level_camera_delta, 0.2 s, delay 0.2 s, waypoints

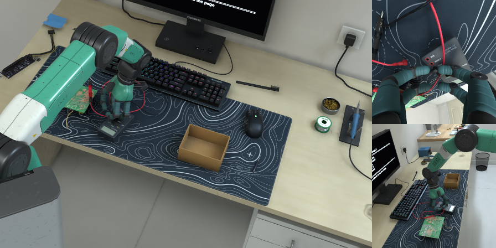R -82 1545 1376, -29 95 -14, 43 0 -90, 13, tips 18 -15 131, 18 14 130, -18 14 130, -18 -14 131. Camera 1581, 8 75 66, 99 -11 0

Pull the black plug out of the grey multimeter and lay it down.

R500501500500500500493t500502500i500497501m500492500r500508500
